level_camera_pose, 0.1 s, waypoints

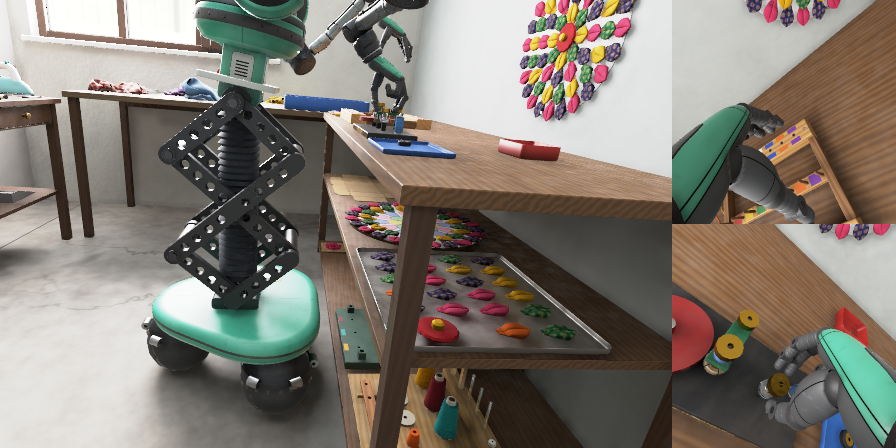R 146 33 1184, 0 100 0, 100 0 9, 36, tips 14 21 125, 24 71 125, 7 71 125, -10 41 66, -21 39 60. L 198 -135 1588, 0 100 0, -100 0 -10, 96, tips 15 12 123, 21 -106 124, 4 -106 125, -13 -107 122, -28 -104 102. Base. Camera 916, 3 31 95, 100 -9 0
R536508546500600500600500509036t500500500i500500500m500500500r500500500l500500500 L549466647500600500400500490096t500500500i500500500m500500500r500500500l500500500 B500500500

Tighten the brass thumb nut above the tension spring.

R537508546500600500599500511034t500501499 L550466647
